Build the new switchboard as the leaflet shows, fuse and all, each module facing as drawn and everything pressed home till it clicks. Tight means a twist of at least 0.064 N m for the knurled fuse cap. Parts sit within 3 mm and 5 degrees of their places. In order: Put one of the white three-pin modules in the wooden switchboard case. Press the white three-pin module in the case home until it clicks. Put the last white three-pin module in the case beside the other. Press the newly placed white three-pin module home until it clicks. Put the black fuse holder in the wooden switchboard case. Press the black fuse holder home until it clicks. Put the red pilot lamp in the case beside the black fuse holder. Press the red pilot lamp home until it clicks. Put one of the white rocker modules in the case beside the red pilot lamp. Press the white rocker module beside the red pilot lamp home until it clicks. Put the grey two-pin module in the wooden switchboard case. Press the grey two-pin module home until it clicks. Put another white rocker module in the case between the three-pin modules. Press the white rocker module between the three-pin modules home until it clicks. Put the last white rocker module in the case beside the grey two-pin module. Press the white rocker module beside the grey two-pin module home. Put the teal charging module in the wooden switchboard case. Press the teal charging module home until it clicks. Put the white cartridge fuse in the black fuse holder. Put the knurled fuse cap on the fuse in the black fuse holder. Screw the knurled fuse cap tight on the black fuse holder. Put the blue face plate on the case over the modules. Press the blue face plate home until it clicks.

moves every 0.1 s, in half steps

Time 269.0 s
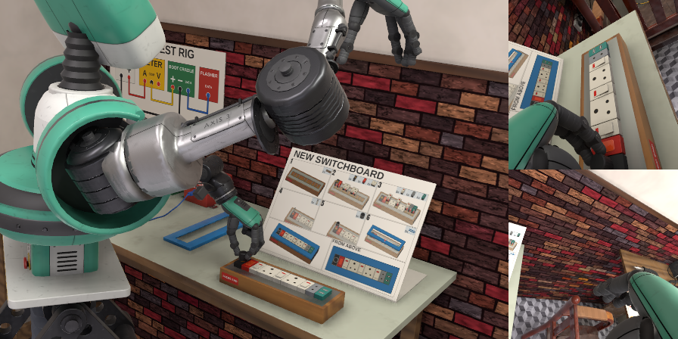C518 R553538519499600500593501537096t515488623i521606624m504606625r487607622l472604602e518541444 L505671603500600501406500535012t514468624i523439626m506441625r490459557l478459552e409586634

L500498497500562500500i499508497r500499499l500499499
L500498497499566498500
L500498497499574498500
L502498496497580500500
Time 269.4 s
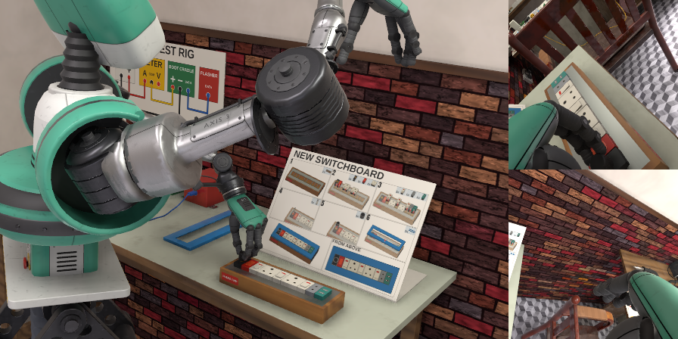C518 R553538519499600500593501537096t515488623i521606624m504606625r487607622l472604602e518541444 L505671603500600501436500577012t514468624i524439625m506442625r490458556l478458551e414588634

L502498496498592501500
L502498496500602500500e579520482
L500498497499606498500
L500498497500608500500
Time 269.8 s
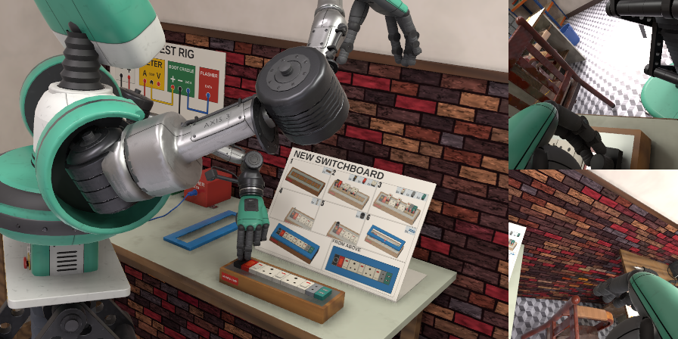C518 R553538519500600500593501537096t515488623i521606624m504606625r487607622l472604602e518541444 L505671602501600499505501600012t515468624i524439625m506442625r490458556l478458551e430593631

L500498497500610500500e592508463
L499498498502608499500
L499500498503608500500e578492460
L499500498503608500500
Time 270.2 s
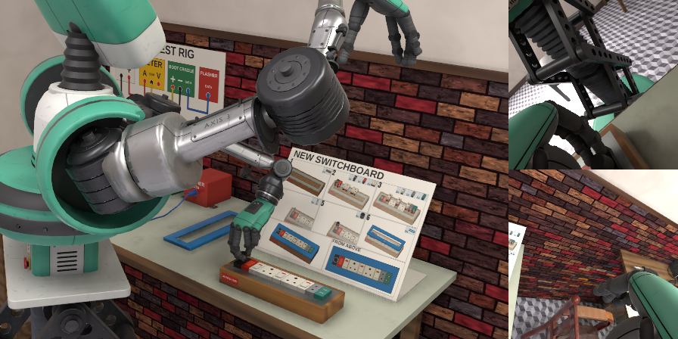C518 R553538519499600500593501537096t515488623i521606624m504606625r487607622l472604602e518541444 L505671602501600499575501566012t515468624i524439625m506442625r490458556l478458551e448594624

L499500498503608500500e557486465
L497500500503604500500
L498500501503574500500
L498500501503538500500
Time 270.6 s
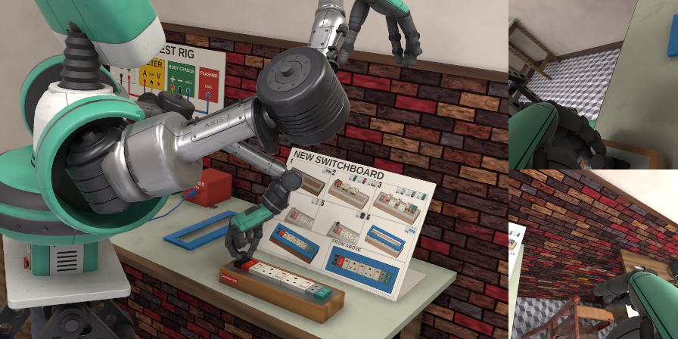C518 R553538519499600500593501537096t515488623i521606624m504606625r487607622l472604602e518541444 L505671602500600499600500510012t515468624i524439625m506442625r490458556l478458551e456591619

hold
Lt500487496m500504498r500499500
hold
hold
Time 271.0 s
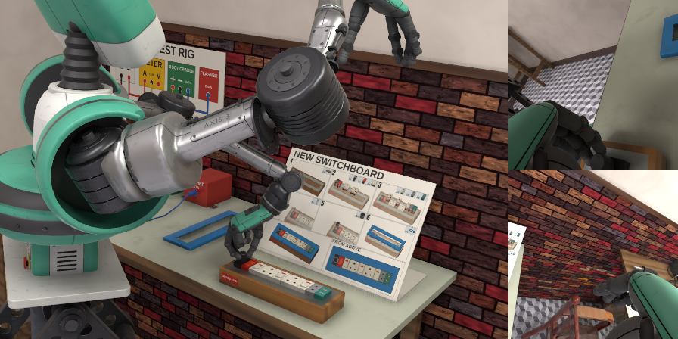C518 R553538519499600500593501537096t515488623i521606624m504606625r487607622l472604602e518541444 L505671602500600499600500507012t515468624i524439625m506442625r490457556l478458551e457591618

Lt500487496i499507498m500505498
hold
Le497510500
Le492526499
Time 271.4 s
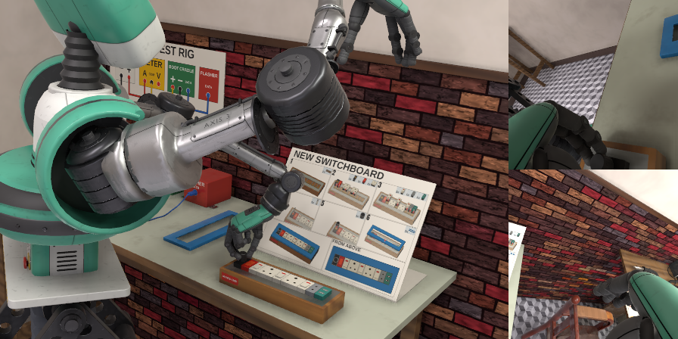C518 R553538519499600500593501537096t515488623i521606624m504606625r487607622l472604602e518541444 L505671602500600500600500507012t514468624i524439625m506442625r490457556l478458551e456592618

Lt501486495i498508497m500506497e486536499
Le487536498
L500498503t501485495e488536495
Le489534493
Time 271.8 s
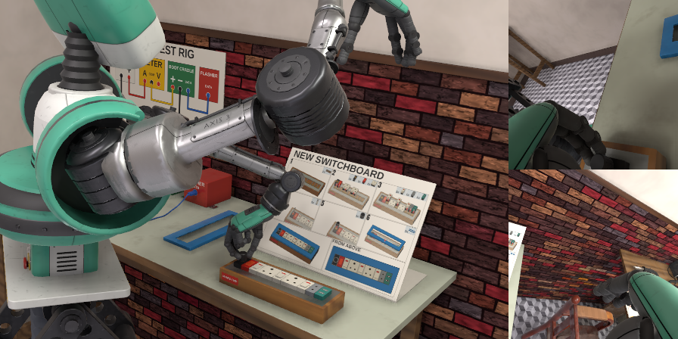C518 R553538519499600500593501537096t515488623i521606624m504606625r487607622l472604602e518541444 L505671602499600499600501507012t514468624i524439625m506442625r490457556l478458551e454600618

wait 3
Lt501492498i499504499m500503499
Lt500499500i500501500m500501500
Lt500501500i500499500m500499500
Lt500501500i500498500m500498500
Lt500502500i500498500m500498500
L500500500500502500500t500502500i500497500m500497500
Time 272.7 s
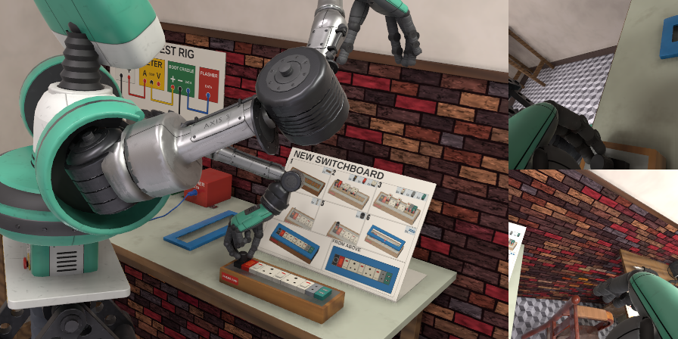C518 R553538519499600500593501537096t515488623i521606624m504606625r487607622l472604602e518541444 L505671602500600499600500507017t514471624i524437625m506439626r490457556l478458551e453602617

Lt501506500i500494500m500490500r500502503l501502502
Lt501504500i500495500r500503504l500501502
Lt501503500m500495500r500500505l500501504
Lr500501504l500501503
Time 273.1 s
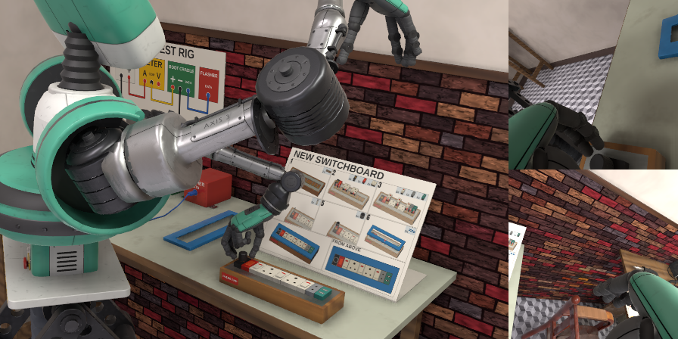C518 R553538519499600500593501537096t515488623i521606624m504606625r487607622l472604602e518541444 L505671602500600499600500506029t515475624i524431625m506430626r490459560l478459553e453602617

Ll501502504
Lr500500502l501502503
L500500500500484500500r500499503l501501504e501488504
L500498500500458500500r500500502l500500502e501480510
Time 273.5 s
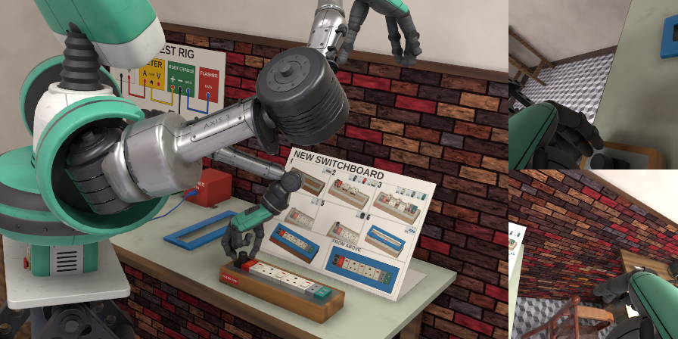C518 R553538519499600500593501537096t515488623i521606624m504606625r487607622l472604602e518541444 L505671602499600499599501510029t515476624i524431625m506431626r490459564l479461558e453601617

L501498502500430500500r500500502
L500498500500408500500l500500501e470502520
L500498500500398500500r500500501
L500498500500394500500
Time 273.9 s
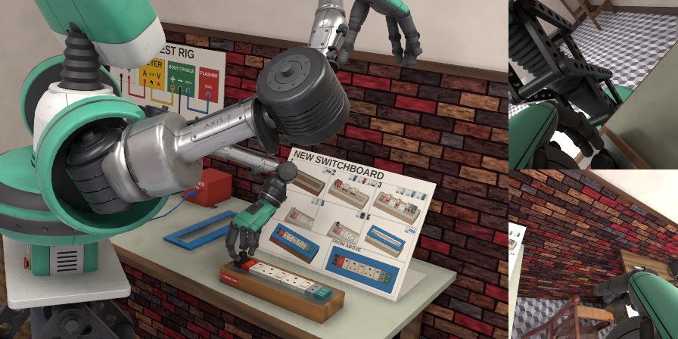C518 R553538519499600500593501537096t515488623i521606624m504606625r487607622l472604602e518541444 L505671602500600500581500559030t515476624i524431625m506431626r490459565l479461559e447600621

L498500501499392498500
L500498503499392498500
L500498500499392498500
L500498500499392498500
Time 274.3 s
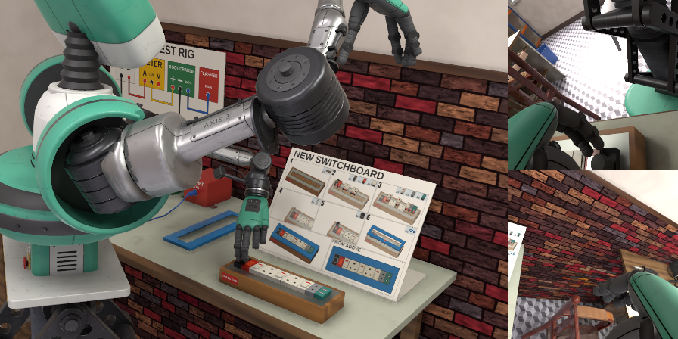C518 R553538519499600500593501537096t515488623i521606624m504606625r487607622l472604602e518541444 L505671602500600500504500600030t515476624i524431625m506431626r490459566l479461560e430601628

L498498501499392498500
L498498501502392499500e416462524
L499498498502400499500
L500498500500414497500
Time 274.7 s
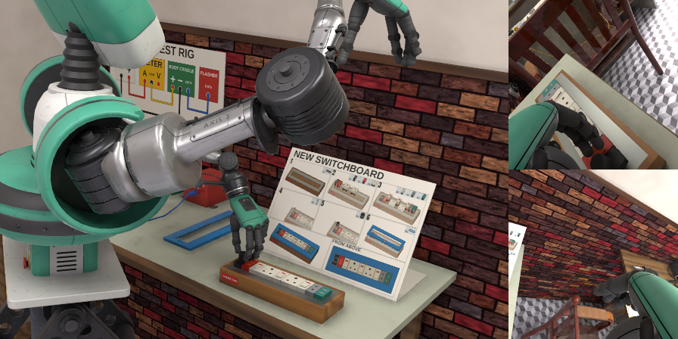C518 R553538519499600500593501537096t515488623i521606624m504606625r487607622l472604602e518541444 L505671602499600501433499574030t515476624i524431625m506431626r490459566l479461560e413595633

L499500498499424498500
L499500498500430497500
L499500498500432497500
L499498498500434500500
